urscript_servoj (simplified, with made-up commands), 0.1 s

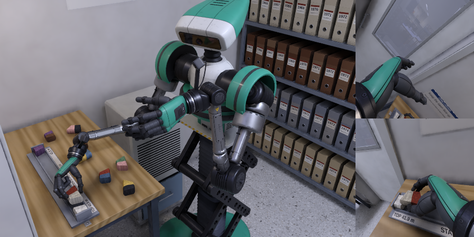R joints 22 12 -3 81 54 -53 7, 598 -142 78, 11 72 -69, 99 -6 10, 40, tips 16 18 124, 23 72 125, 6 74 125, -10 43 56, -22 42 51. L joints 40 12 5 136 26 -90 93, 492 173 520, 61 -78 -12, -78 -63 8, 96, tips 15 12 123, 21 -106 124, 4 -106 125, -13 -107 122, -28 -104 102. Torso joints 325. Base. Camera 878 802 924, -56 -66 -51, -76 65 -1
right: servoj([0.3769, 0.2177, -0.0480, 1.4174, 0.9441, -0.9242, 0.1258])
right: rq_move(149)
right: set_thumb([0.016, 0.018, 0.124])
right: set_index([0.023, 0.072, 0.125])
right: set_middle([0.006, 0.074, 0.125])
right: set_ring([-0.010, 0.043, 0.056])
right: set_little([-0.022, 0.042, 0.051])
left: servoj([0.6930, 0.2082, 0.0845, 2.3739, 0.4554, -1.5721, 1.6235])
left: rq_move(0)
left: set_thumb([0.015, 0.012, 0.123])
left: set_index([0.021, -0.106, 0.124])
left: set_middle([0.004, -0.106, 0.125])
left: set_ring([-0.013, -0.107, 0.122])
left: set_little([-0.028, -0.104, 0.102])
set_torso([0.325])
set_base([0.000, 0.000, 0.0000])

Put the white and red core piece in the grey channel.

right: servoj([0.3721, 0.2118, -0.0438, 1.3994, 0.9779, -0.9072, 0.0832])
right: rq_move(188)
right: set_thumb([0.018, 0.042, 0.119])
right: set_index([0.023, 0.062, 0.124])
right: set_middle([0.006, 0.061, 0.121])
right: set_little([-0.021, 0.041, 0.052])
set_base([0.000, 0.000, 0.0003])
